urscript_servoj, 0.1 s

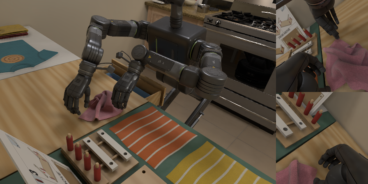R joints 114 6 -102 60 -98 60 -136, 685 32 199, -6 -1 -100, 96 27 -6, 33, tips 15 23 124, 21 71 125, 4 71 125, -12 72 122, -27 74 109. L joints 106 33 -88 116 53 -96 93, 537 97 199, 7 2 -100, -97 -22 -7, 34, tips 15 -22 124, 21 -72 126, 4 -71 125, -13 -72 122, -28 -74 109. Torso joints 144. Base. Camera 1048 650 739, -63 -56 -54, -70 70 9
servoj([1.9888, 0.1035, -1.7799, 1.0509, -1.7061, 1.0447, -2.3782]) # right
rq_move(167) # right
set_thumb([0.015, 0.023, 0.124]) # right
set_index([0.021, 0.071, 0.125]) # right
set_middle([0.004, 0.071, 0.125]) # right
set_ring([-0.012, 0.072, 0.122]) # right
set_little([-0.027, 0.074, 0.109]) # right
servoj([1.8483, 0.5707, -1.5284, 2.0235, 0.9224, -1.6731, 1.6189]) # left
rq_move(164) # left
set_thumb([0.015, -0.022, 0.124]) # left
set_index([0.021, -0.072, 0.126]) # left
set_middle([0.004, -0.071, 0.125]) # left
set_ring([-0.013, -0.072, 0.122]) # left
set_little([-0.028, -0.074, 0.109]) # left
set_torso([0.144])
set_base([0.000, 0.000, 0.0000])

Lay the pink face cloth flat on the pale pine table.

servoj([1.9538, 0.0940, -1.7997, 1.0530, -1.7384, 1.0096, -2.3495]) # right
set_thumb([0.015, 0.022, 0.124]) # right
set_index([0.021, 0.071, 0.126]) # right
servoj([1.8182, 0.5570, -1.5720, 2.0229, 0.8743, -1.6462, 1.6558]) # left
set_thumb([0.015, -0.022, 0.125]) # left
set_little([-0.027, -0.074, 0.109]) # left
